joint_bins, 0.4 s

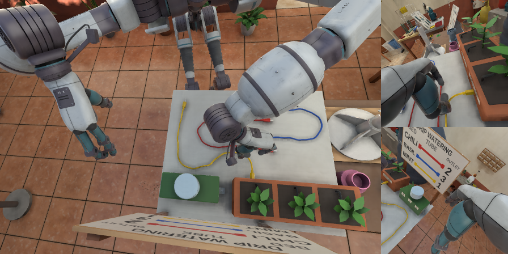R joints 138 70 -64 118 -96 95 -134, 640 -338 347, -1 0 -100, 100 0 -1, 119, tips 21 -14 152, 30 130 154, 6 130 155. L joints 152 20 -119 102 -87 98 -12, 746 72 95, 19 -5 -98, 2 -100 5, 13, tips 24 -35 133, 26 -82 135, 9 -54 93. Torso joints 279. Base. Camera 865 -83 792, -36 -7 -93, 17 98 -14

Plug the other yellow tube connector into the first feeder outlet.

127 129 128 126 127 127 125 255 128 128 128 128 128 128 128 128 128 126 121 136 129 151 134 198 28 128 128 128 128 128 128 128 128 128 128 128 128 128
